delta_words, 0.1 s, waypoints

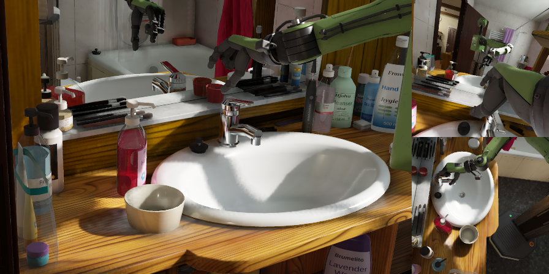R 51 423 1443, -53 82 20, -38 -45 81, 41, tips 15 9 125, 15 85 126, 6 44 74, -10 40 66. Camera 1477, 2 37 93, 100 -5 0

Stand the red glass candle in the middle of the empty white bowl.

R right 9 down 8 away 56 tipnear 5 cw 24 tipleft 9 open 1t500499500i500500500m500500500r500500500
